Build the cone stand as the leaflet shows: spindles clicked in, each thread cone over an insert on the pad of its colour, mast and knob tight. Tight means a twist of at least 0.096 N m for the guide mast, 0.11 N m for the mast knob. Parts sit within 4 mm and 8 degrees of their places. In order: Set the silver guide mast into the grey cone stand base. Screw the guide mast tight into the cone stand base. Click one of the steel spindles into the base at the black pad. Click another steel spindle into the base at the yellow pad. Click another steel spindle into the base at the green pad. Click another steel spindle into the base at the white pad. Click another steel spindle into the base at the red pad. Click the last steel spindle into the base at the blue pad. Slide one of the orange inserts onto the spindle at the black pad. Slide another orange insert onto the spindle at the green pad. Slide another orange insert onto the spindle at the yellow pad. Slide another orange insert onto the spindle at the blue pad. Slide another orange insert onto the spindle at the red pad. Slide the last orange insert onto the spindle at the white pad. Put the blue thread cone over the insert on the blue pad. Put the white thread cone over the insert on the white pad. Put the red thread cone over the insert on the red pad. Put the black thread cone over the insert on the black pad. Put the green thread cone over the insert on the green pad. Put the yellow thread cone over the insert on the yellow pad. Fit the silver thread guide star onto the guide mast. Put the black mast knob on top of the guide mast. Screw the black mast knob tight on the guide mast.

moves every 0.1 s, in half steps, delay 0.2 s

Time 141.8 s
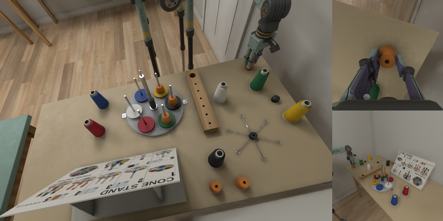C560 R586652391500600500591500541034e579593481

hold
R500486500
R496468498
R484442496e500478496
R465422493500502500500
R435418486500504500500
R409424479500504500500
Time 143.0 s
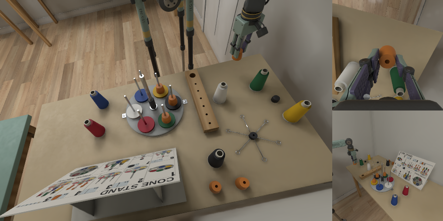C560 R558625385500600500593500537034e579576470

R382456472502506501500
R380454471499506502500
R379454473499506502500
R379456473501506503500e473454405
R380458471501506503500e475482388
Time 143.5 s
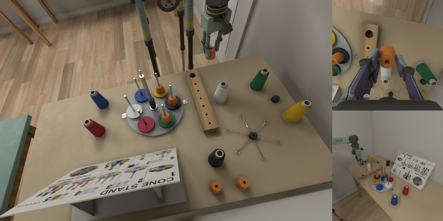C560 R526613378501600500595499531034e576562449

R378462470499506502500e467484383
R375466471499508502500e457486380
R376472473499508502500e444486383
R374478470499508502500e435498375
R376488469499506502500e425502381
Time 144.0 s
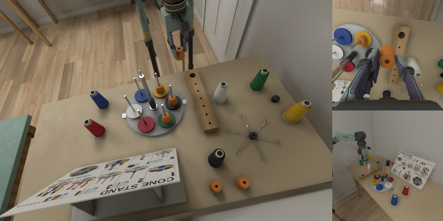C560 R494603370500600500597499525034e565556418

R375496471499508502500e416500393
R379510473499508502500e412514397
R383526473499508502500e412520409
R414546479e436522437
R450558487499504502500
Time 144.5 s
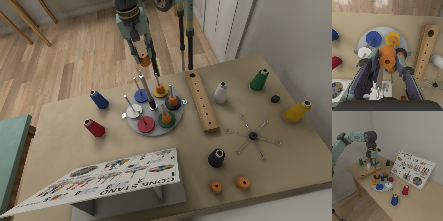C560 R461602363500600500598500519034e543558389

R480550494
R496536498
R503518499
R503506499
hold
